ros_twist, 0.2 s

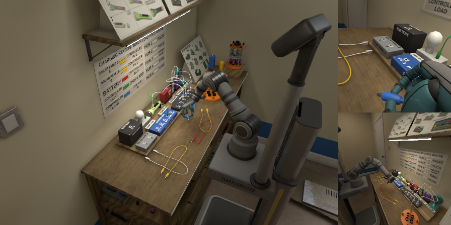R 424 -139 99, -30 45 -84, 83 56 0, 2, tips 14 28 90, 15 47 92, 5 38 53. Base. Camera 0 940 1002, 36 -71 -60, -89 -45 0

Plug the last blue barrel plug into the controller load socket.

twist: {linear: {x: 0.036, y: -0.024, z: 0.044}, angular: {x: -0.36, y: -0.33, z: 0.50}}
gripper: {position: 0.000}
thumb: {thumb_x: 0.000, thumb_y: 0.000, thumb_z: 0.000}
index: {index_x: 0.000, index_y: 0.000, index_z: 0.000}
middle: {middle_x: 0.000, middle_y: 0.000, middle_z: 0.000}
cmd_vel: {linear: {x: 0.000, y: 0.000}, angular: {z: 0.00}}
